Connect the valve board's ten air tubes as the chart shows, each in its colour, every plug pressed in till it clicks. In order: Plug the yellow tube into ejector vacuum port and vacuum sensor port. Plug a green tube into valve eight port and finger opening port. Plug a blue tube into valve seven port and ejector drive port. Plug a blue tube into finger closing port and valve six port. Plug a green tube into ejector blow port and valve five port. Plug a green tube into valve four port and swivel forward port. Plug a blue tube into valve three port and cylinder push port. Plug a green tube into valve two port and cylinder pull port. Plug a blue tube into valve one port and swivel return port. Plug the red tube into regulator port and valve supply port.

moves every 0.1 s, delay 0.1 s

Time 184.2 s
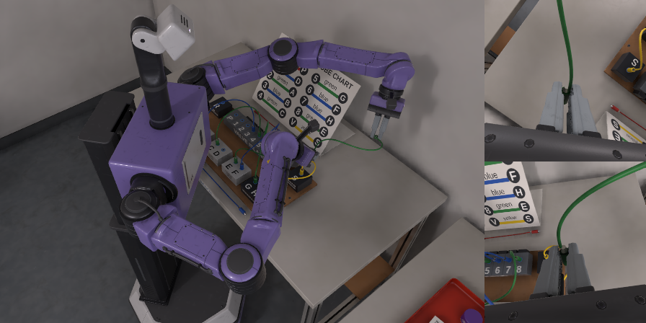C549 R545742470551569551571500430012e498715364 L594742489486593466408501539012e518700536

L499499501500499500500 B459497586
R499499500 B459497587
B458497589
L499499499500500500500 B459496589
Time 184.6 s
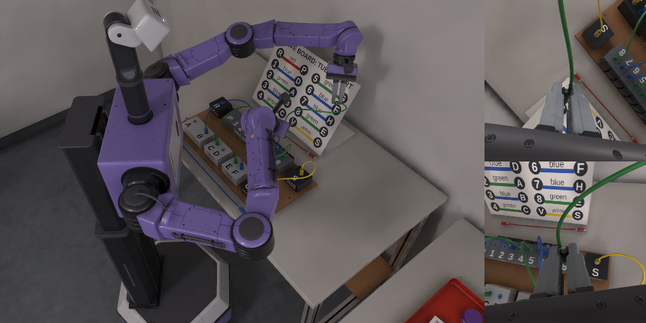C549 R523742499537569562586500449012e503715384 L566742529495593463401501516012e481700557

B460497586
B461497582
B463497576
B466497572
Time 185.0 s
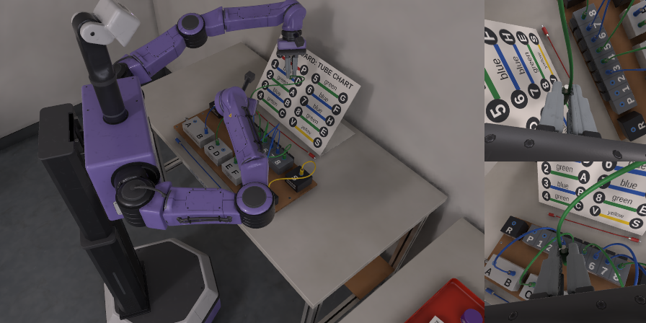C549 R495742522522570568595499470012e503715405 L530742561504593463400501492012e441700568

B470498564
L502500499 B474498555
B478499547
R502500498 B482499538
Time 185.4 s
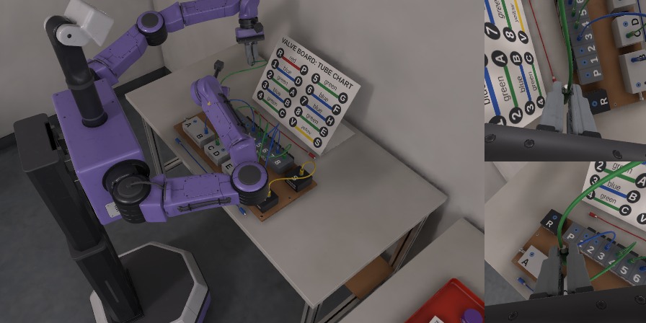C549 R472742533510569571599499487012e500715419 L499742578510593464403501475012e413700569

L502501498 B486499528
B491499519
hold
R502501500 L503501499
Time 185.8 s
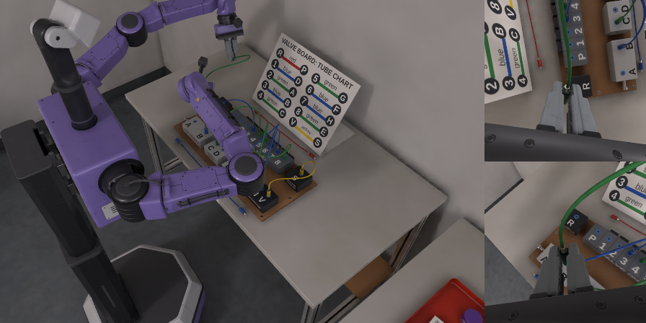C549 R462742536505569572600499494012e498715423 L486742583513593465405501468012e403700569

R503501500
L502500499
hold
hold
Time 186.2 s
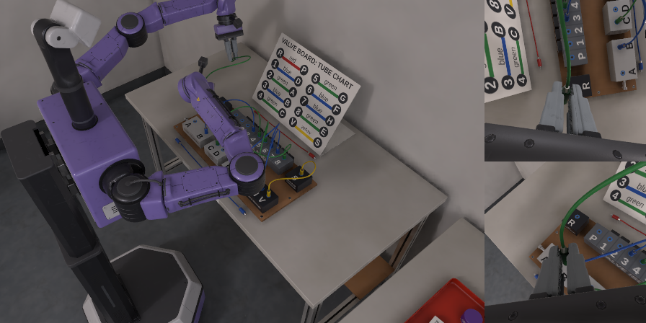C549 R463742536504569572600500494012e498715423 L488743583512593465405500468012e404700568

hold
hold
hold
L500500500
